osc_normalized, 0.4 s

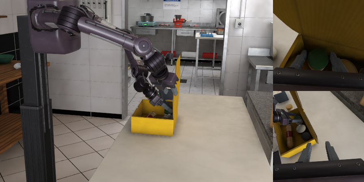R 672 -242 250, 27 63 -73, 92 -40 -1, 38. L 642 83 63, 75 16 -64, 20 -98 0, 65. Base. Camera 795 -1591 627, -19 94 -27, 98 20 1

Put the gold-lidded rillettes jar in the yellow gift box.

[0.000, 0.000, 0.000, 0.000, 0.000, 0.000, 0.31, -0.174, 0.160, 0.372, -0.009, 0.051, -0.032, -0.51, 0.000, 0.000, 0.000]
